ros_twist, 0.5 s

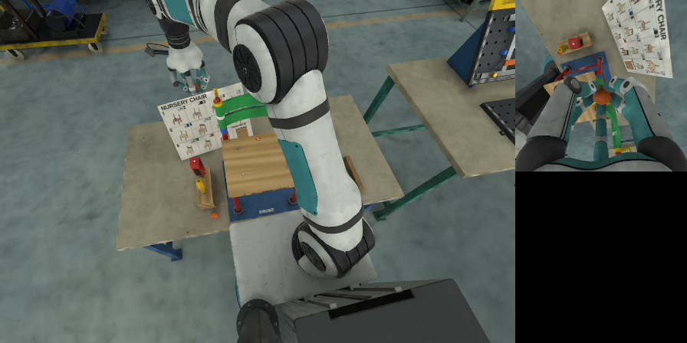R 623 254 519, 0 0 -100, 31 -95 0, 21, tips 0 -18 146, 18 -6 146, 12 16 146, -11 15 147, -17 -5 146. Base. Head -12 62. Camera 4 172 1031, 46 -10 -88, -21 -98 0

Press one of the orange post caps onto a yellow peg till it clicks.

twist: {linear: {x: -0.001, y: -0.001, z: 0.001}, angular: {x: 0.00, y: 0.00, z: 0.00}}
gripper: {position: 0.006}
thumb: {thumb_x: 0.000, thumb_y: 0.000, thumb_z: 0.000}
index: {index_x: 0.000, index_y: 0.000, index_z: 0.000}
middle: {middle_x: 0.000, middle_y: 0.000, middle_z: 0.000}
ring: {ring_x: 0.000, ring_y: 0.000, ring_z: 0.000}
little: {little_x: 0.000, little_y: 0.000, little_z: 0.000}
cmd_vel: {linear: {x: -0.054, y: -0.074}, angular: {z: -0.041}}
head: {pan: 0.00, tilt: 0.00}
